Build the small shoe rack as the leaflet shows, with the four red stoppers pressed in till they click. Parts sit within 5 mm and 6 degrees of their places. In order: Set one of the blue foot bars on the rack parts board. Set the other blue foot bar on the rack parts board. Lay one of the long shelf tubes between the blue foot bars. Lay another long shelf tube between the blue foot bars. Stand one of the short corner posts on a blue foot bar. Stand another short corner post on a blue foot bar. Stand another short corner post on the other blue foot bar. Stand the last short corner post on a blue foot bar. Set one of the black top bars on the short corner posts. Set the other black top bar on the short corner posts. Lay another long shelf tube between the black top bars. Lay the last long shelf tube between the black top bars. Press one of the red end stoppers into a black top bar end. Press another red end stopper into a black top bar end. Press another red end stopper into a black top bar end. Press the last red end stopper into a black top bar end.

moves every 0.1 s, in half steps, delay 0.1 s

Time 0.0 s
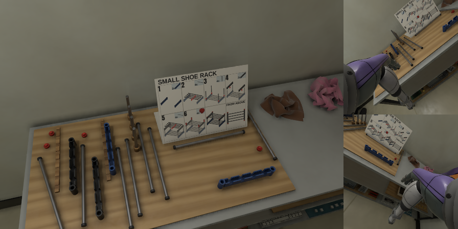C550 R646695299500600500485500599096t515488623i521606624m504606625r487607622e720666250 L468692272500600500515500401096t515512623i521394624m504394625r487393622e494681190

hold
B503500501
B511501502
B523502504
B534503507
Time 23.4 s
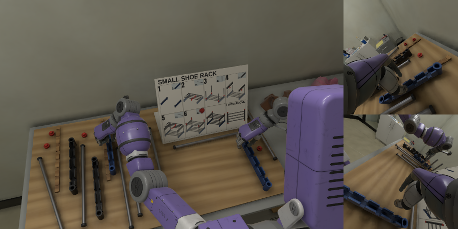C550 R581717391500600500403500474016t515525624i515568626m506543574r490541566e668677365 L439721397500600500596500526018t515476624i515431625m506456574r490460566e487684332

L501530502500502500500
L501536502
L500534500
L500530500
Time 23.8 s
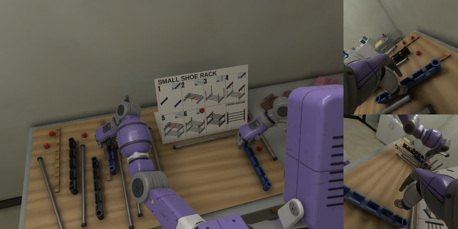C550 R581717391500600500403500474016t515525624i515568626m506543574r490541566e668677365 L439727397500600500597500526018t515476624i515431625m506456574r490460566e488686332

L500522500
L500516500
hold
hold
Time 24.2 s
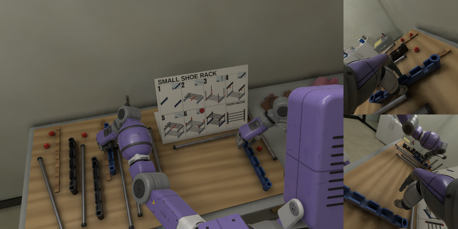C550 R581717391500600500403500474016t515525624i515568626m506543574r490541566e668677365 L439732397500600500597500526018t515476624i515431625m506456574r490460566e489687332

hold
Lt500494500i500504500
hold
Lt500495500i500504500
Lt500496500i500504500
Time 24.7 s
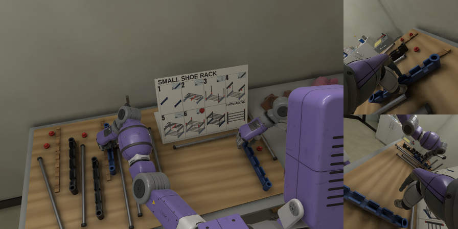C550 R581717391500600500403500474016t515525624i515568626m506543574r490541566e668677365 L439732397500600500597500526012t515472624i515434625m506456574r490460566e489687332

Lt500496500i500504500
Lt500501500i500504500
Lt501495498i501505498
Lt501487496i502511496m500500497r500500497
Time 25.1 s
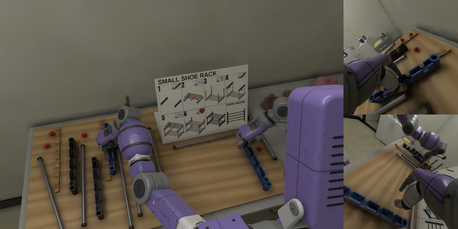C550 R581717391500600500403500474016t515525624i515568626m506543574r490541566e668677365 L439732397500600500597500526009t515471625i515436626m506456574r490460566e489687332

Lt502481494i503515495
Lt501483495m500500497r500500497
L500496500m500500497r500500497
L500490500m500500497
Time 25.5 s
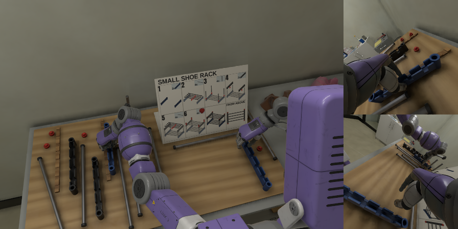C550 R581717391500600500403500474016t515525624i515568626m506543574r490541566e668677365 L439732397500600500597500526007t515469624i516437625m506456571r490460563e489687332

L500476500500504500500m500500497r500500497
L500458500500512500500
L499438498500526500500m500500497r500499497
L499420498500540500500e461494467
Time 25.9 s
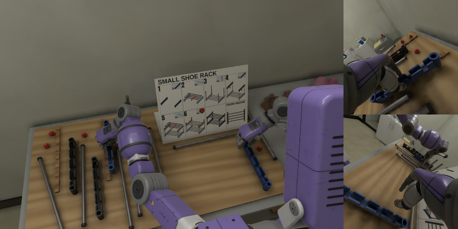C550 R581717391500600500403500474016t515525624i515568626m506543574r490541566e668677365 L439727397500600500598500522007t515469624i516437625m506456568r490460559e488687331

L500406500500552500500t502485495m500500497r500499498
L500402500499558498500
L500400500499562498500t503485495m500499498r500499499
L498398501500564500500
